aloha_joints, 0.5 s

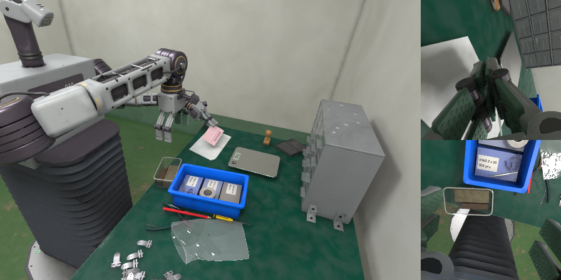R joints 105 14 -86 89 105 -97 76, 503 68 266, 0 0 -100, 0 -100 0, 112. L joints -38 38 40 119 84 -38 54, 494 521 73, 90 -22 -39, 38 -9 92, 1. Torso joints 222. Camera 843 -539 667, -27 80 -53, 94 35 5
[-0.671, 0.656, 0.695, 2.085, 1.470, -0.667, 0.938, 0.01, 1.833, 0.246, -1.508, 1.557, 1.824, -1.698, 1.334, 1.00, 0.222]

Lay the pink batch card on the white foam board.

[-0.683, 0.610, 0.637, 2.068, 1.492, -0.615, 0.844, 0.00, 1.834, 0.246, -1.507, 1.556, 1.825, -1.699, 1.334, 1.00, 0.221]
